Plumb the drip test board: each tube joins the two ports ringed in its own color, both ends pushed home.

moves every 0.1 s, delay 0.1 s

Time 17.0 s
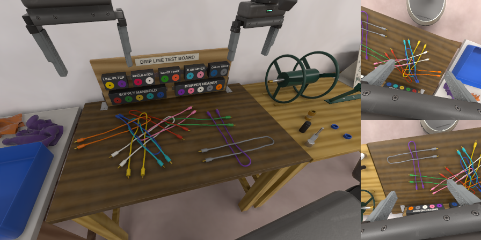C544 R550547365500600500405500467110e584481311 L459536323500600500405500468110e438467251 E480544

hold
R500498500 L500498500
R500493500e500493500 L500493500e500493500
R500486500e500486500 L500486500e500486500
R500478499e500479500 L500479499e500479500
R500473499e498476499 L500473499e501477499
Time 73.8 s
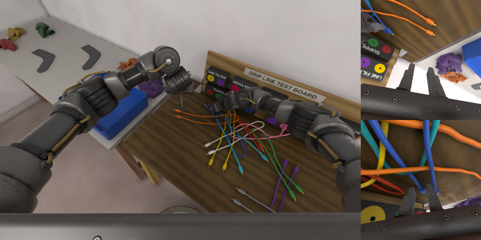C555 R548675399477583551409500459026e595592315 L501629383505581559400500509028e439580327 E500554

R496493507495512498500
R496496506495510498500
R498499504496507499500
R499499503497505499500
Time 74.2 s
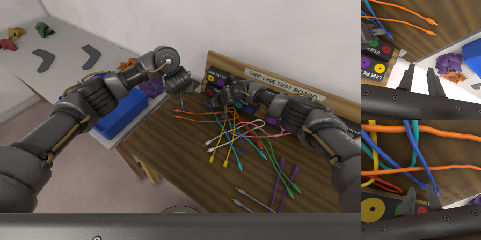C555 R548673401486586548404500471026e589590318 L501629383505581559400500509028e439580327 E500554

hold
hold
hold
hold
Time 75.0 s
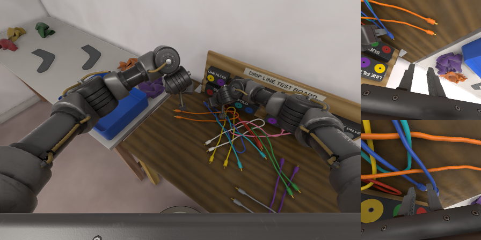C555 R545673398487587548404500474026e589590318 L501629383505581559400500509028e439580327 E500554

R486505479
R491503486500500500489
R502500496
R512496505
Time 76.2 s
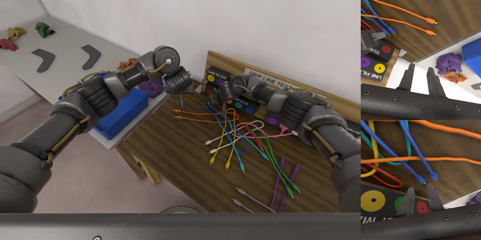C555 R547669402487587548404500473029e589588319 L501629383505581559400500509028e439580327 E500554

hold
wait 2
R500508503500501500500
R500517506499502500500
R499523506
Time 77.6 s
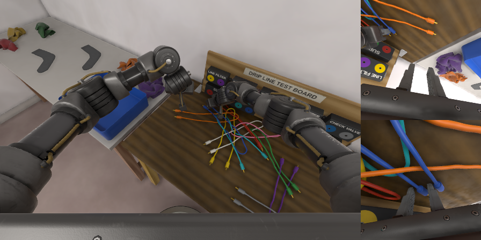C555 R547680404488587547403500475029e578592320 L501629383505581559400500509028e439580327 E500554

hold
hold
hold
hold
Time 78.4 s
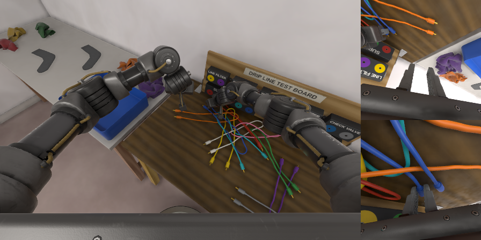C555 R547680404488587547403500475014e578593320 L501629383505581559400500509028e439580327 E500554

R503466478500501500500e547486495
R504456471e548482494
R508452466501502500500e549483490
R515455464501504500500e547484487
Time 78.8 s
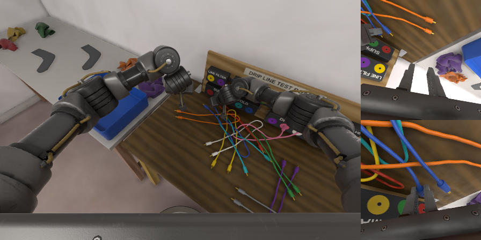C555 R548664394489587548403500477014e598587316 L501629383505581559400500509028e439580327 E500554

R524462463502508500500
R532470464502511501500
R535481469502515501500
R535492477502518500500
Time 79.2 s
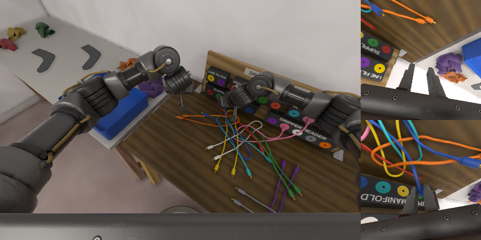C555 R559652380494585553401500490014e614583309 L501629383505581559400500509028e439580327 E500554

R531500485502521499500
R528504491501521499500
R527507493501521499500
R528508493501521499500e499503499
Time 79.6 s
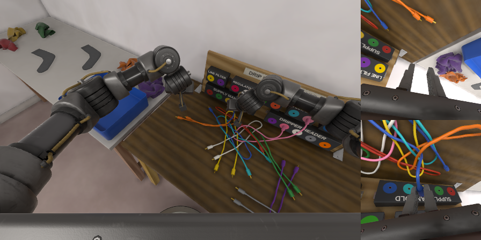C555 R569652376507584554401500514014e617585306 L501629383505581559400500509028e439580327 E500554

R527508492501521499500e497503501
R527507493501521500500
R527510494501521500500
R527513498501520499500
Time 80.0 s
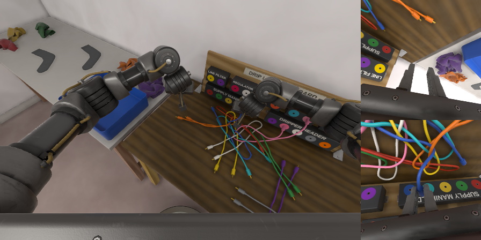C555 R581656373524583551410499544014e616587306 L501629383505581559400500509028e439580327 E500554

R522519504500516499500
R517521510500511499500
R511520510
R506516507
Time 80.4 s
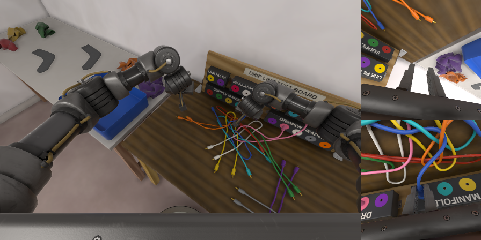C555 R588662375533583546419500558014e614589306 L501629383505581559400500509028e439580327 E500554

R503509504
R501503501
hold
hold
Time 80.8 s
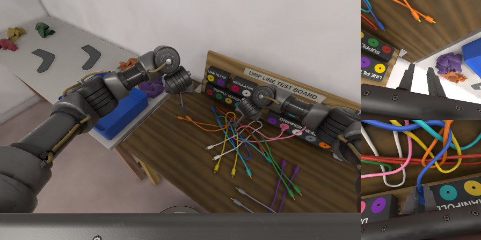C555 R589666376533582546419500558014e614591306 L501629383505581559400500509028e439580327 E500554

hold
R501500502
R502501504
R503501506
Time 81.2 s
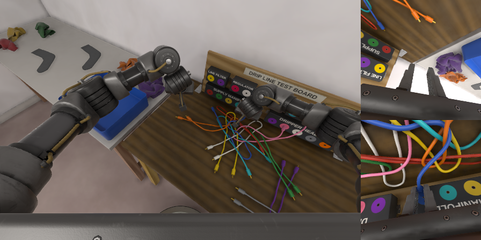C555 R589666377533582546419500558014e613591306 L501629383505581559400500509028e439580327 E500554

R504500506500500500500
R505499507
R506499508
hold
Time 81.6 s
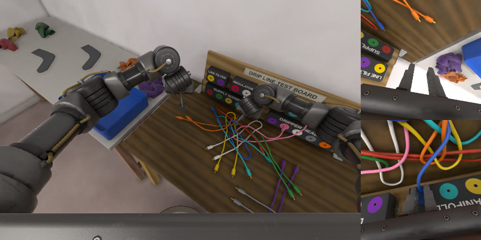C555 R591666380533583546419500558014e613590306 L501629383505581559400500509028e439580327 E500554

R502500504501500500500
hold
hold
hold
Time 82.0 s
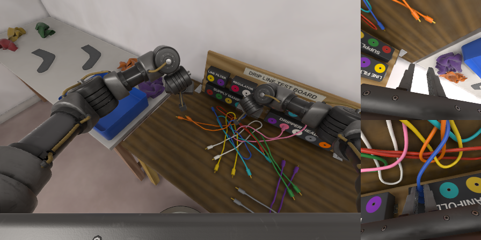C555 R591666380533583546419500558014e613590307 L501629383505580559400500509028e439580327 E500554

R503500504
R505500506501500499500
R506500508
R508500510502500499500
R509500511e501495502
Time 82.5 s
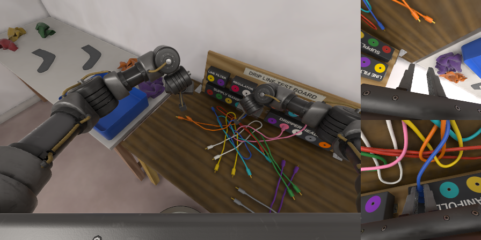C554 R592666382533583546419500558014e614590308 L501628383505580559400500509028e440580328 E500554

R510500512503500499500
R509500511
hold
hold
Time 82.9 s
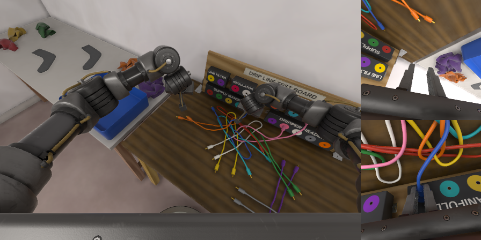C554 R593666383533582546419500558014e614589308 L501628383505580559400500509028e440580328 E500554

hold
R504500504
R500500500
R499500499
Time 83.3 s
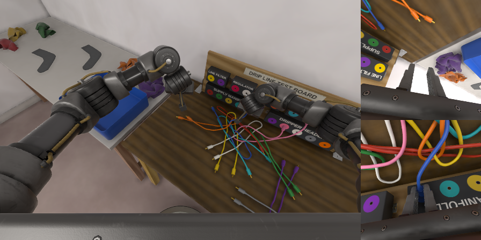C555 R593666382533582547419500558014e614589307 L501629383505581559400500509028e439580327 E500554

R499500499501500499500
hold
hold
hold
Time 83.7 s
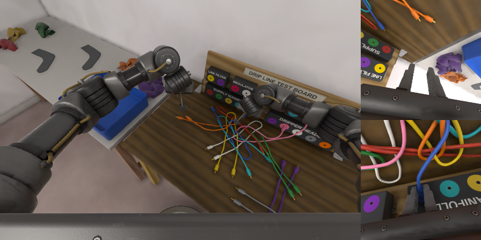C555 R592666382534581548419500558013e614589307 L501629383505581559400500509028e439580327 E500554

R499500499500500500515
hold
hold
R499499499
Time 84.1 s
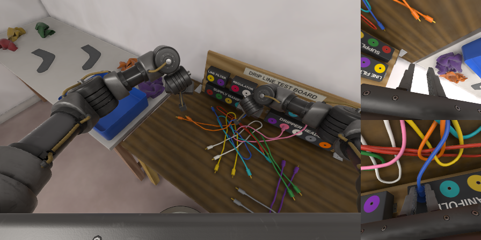C555 R592666381534581547419500559028e613590306 L501629383505581559400500509028e439580327 E500554

hold
hold
R498495498
R495487493500499500500
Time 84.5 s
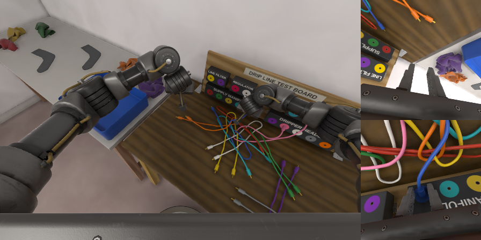C555 R592666381534581547419500558028e613589306 L501629383505581559400500509028e439580327 E500554

R490477486500495500500
R485469480500488500500
R483465478500483500500e521484492
R483465478500481500500
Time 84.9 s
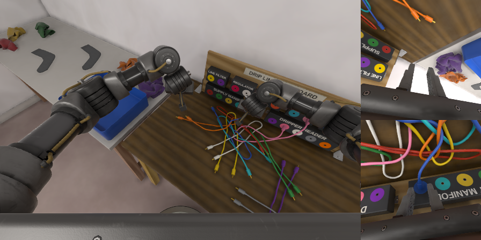C555 R588657375529581551413500550028e617588305 L501629383505581559400500509028e439580327 E500554

R483470483500481500500
R480476488499480500500
R477483497498480500500
R473490505497480500500
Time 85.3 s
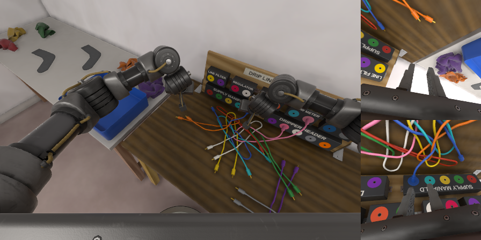C555 R579645370514581557403500523028e625581302 L501629383505581559400500509028e439580327 E500554

R469499514496481501500
R465507522496481501500
R463515528495481500500
R464521529495481500500e472505519
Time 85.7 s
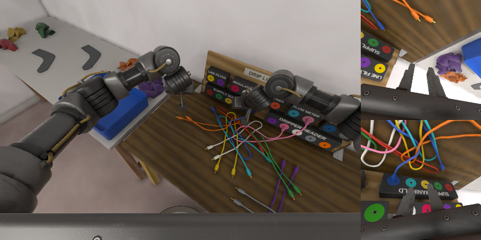C555 R567647377499584554400500498028e619582306 L501629383505581559400500509028e439580327 E500554

R463527529495481500500e469505520 L500500500
R465530528496482500500
R469532526497484499500
R478529523498488499500
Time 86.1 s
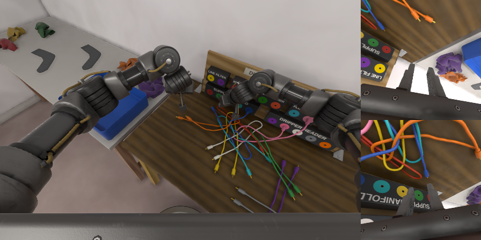C555 R554658388488588547403500474028e606584313 L501628383505581559400500509028e439580327 E500554

R488523517499493500500
R496517512
R501511507
hold
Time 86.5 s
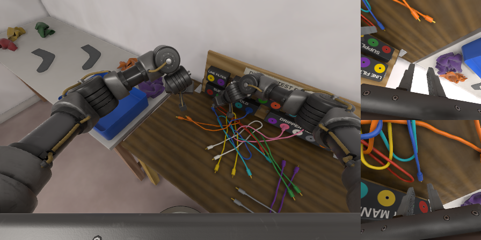C555 R551665394485588545405500468028e599587316 L501628383505581559400500509028e439580327 E500554

hold
hold
R498511504498504499494
R496522507495507498500
R494530508495507498500
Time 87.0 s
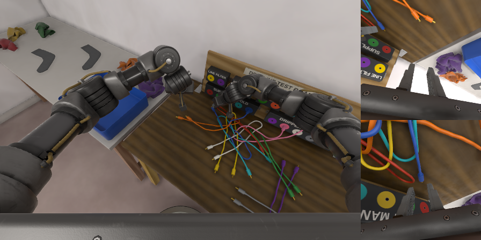C555 R550668395487589544404500471028e594588317 L501628383505581559400500509028e439580327 E500554

R496528507497505499500
R498524504
R500517502
R500509501
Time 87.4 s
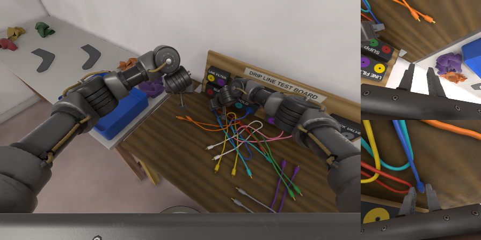C555 R550677397490591541403500477022e586591318 L501629383505581559400500509028e440580327 E500554

hold
R501505501499500500478
hold
hold
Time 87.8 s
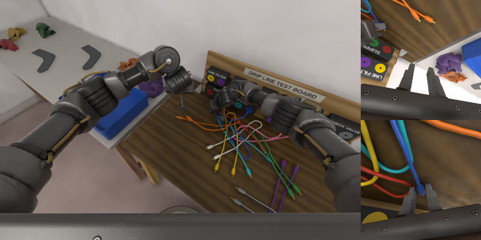C554 R550678398491591541403501477018e584592319 L501628383505580559400500509028e439580327 E500554

hold
hold
hold
R494495495
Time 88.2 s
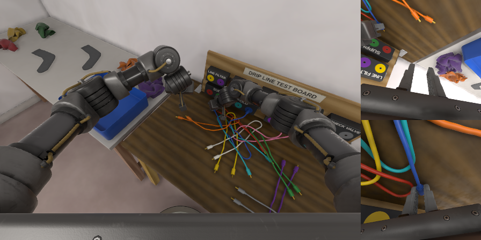C554 R550678398491591541403501477014e584592319 L501628383505580559400500509028e439580327 E500554

R490486490500497501500
R487480484500490501500e522490499
R486479480500484500500
R485484478499480500500
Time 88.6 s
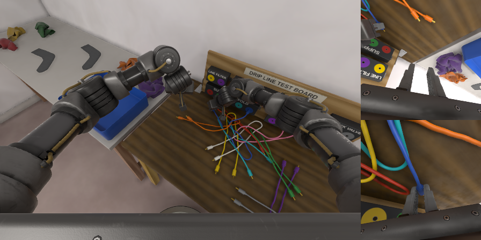C555 R546673393487591540405500470014e591589317 L501629383505581559400500509028e439580326 E500554

R485491480499479500500
R486495483500478500500
R487496483500478500500
R488495482500479500500
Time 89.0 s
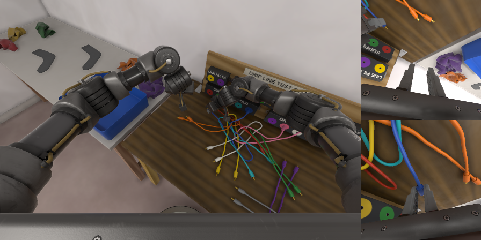C555 R541670387478591536415500447014e594588317 L501629383505581559400500509028e439580327 E500554

R487494481499479500500
R487495481499479500500
R487495482499479500500
R487497482500479500500
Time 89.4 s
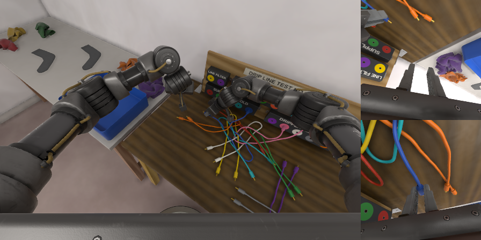C555 R535668380468591527436500423014e597586318 L501629383505581559400500509028e439580327 E500554

R487498482500479500500
R487500480500479500500e498494504
R486501480499479501500e496494504
R486503479499479500500e494495504
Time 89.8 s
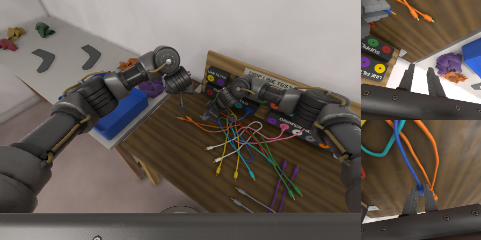C555 R531668373463591519456501410014e597584318 L501629383505581559400500509028e439580327 E500554

R486504480500479500500
R485504479500478500500
R485505479500478500500
R486505479499479500500
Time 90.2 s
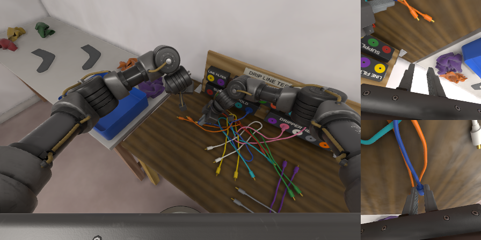C555 R525669364458591505488500401014e593583320 L501628383505581559400500509028e439580327 E500554

R487508480499480500500
R488512483500483500500
R492518488500488500500
R495519493500494500500
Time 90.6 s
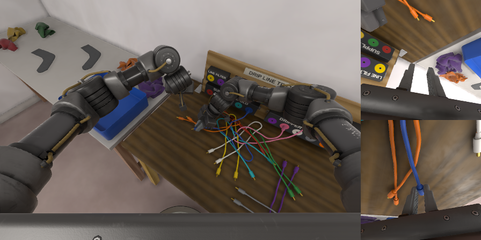C555 R520672358459591495510500401014e589583321 L501628383505581559400500509028e439580327 E500554

R498516497
R499509499
R500504500
hold
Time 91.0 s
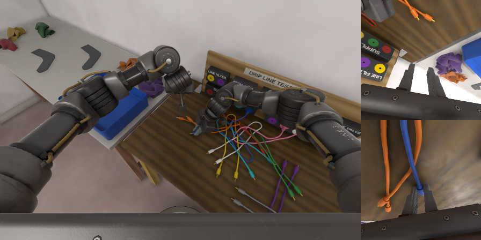C555 R519678356459591493516500401014e585586321 L501628383505581559400500509028e439580327 E500554

hold
hold
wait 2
R500500500500500500514
hold
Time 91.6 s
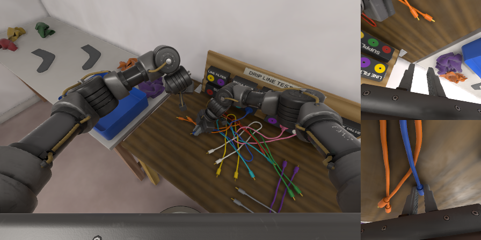C555 R519678356459591493516500401014e585586321 L501628383505581559400500509028e439580327 E500554

hold
hold
R500496500
R500488499
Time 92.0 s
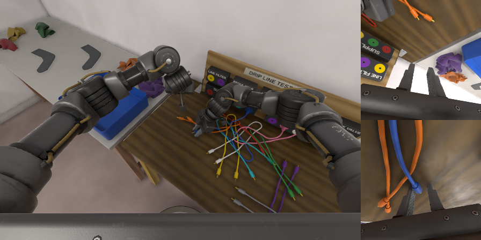C555 R519678356459591493516500401028e585586321 L501628383505581559400500509028e439580327 E500554

R500477500
R500466499
R500458500500499501500
R500454500e514472505
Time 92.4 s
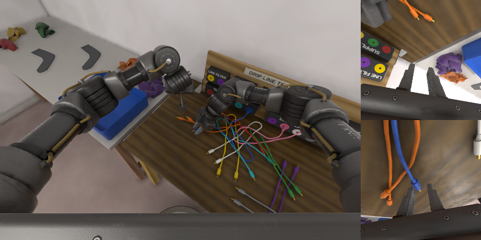C555 R519671356459591493516500401028e588582322 L501628383505581559400500509028e439580327 E500554

R500456500
R500462499500500500500
R500472499
R499480500
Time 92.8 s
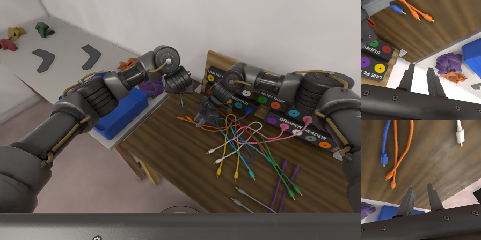C555 R519654356458591493516500401028e593573323 L501629383505581559400500509028e439580327 E500554

R500487500
hold
hold
hold
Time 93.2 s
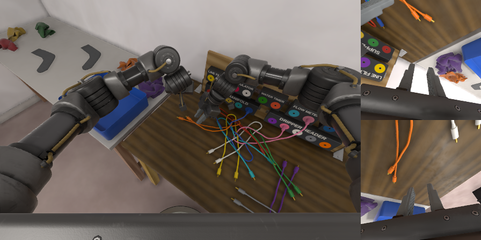C555 R519648356458591493516500401028e594569323 L501629383505581559400500509028e439580327 E500554

hold
B500500498
B500500492
B500500482
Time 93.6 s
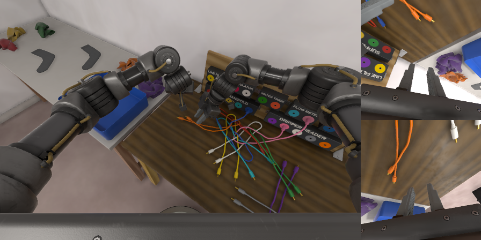C555 R519648356458591493516500401028e594569324 L501629383505581559400500509028e439580327 E500554

B500500470
R502500500 B500500460
L503500499 B500500452
B500500444
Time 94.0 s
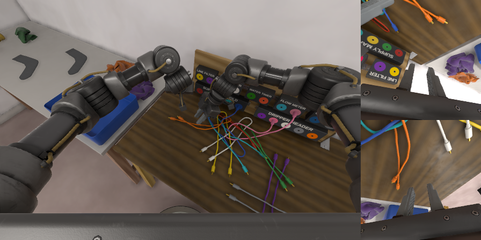C555 R520649356458591493516500401028e594570323 L501629383505581559400500509028e439580327 E500554

R501499499 B500500435
L501499500 B500500428
B500500424
R501500500 B500500420
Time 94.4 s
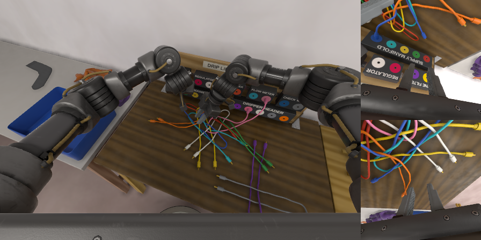C555 R520648356458591493516500401028e592569326 L502629383505581559400500509028e437580325 E500554

B500500416
B500500413
B500500413
B500500413
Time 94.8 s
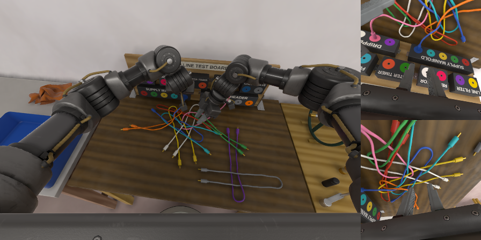C555 R520648356458591493516500401028e595569323 L502628383505581559400500509028e440580327 E500554

B500500416
B500500420
B500500424
B500500429
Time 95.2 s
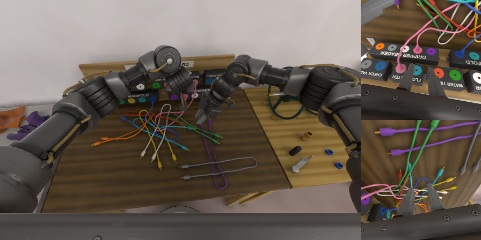C555 R520648356458591493516500401028e594569323 L502628383505581559400500509028e440580327 E500554

B500500435
B500500443
B500500452
L498500500 B500500460
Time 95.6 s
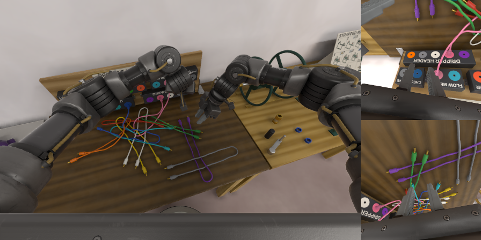C555 R520648356458591493516500401028e592569325 L502628383505581559400500509028e437580326 E500554

R498500500 B500500470
L498500500 B500500481
R498500500 B500500491
R498500500 L497500500
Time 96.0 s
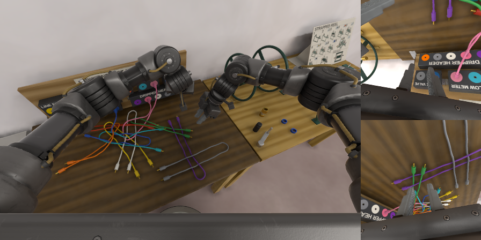C555 R519649356458591493516500401028e594570323 L501628383505581559400500509028e439580327 E500554

hold
hold
hold
hold
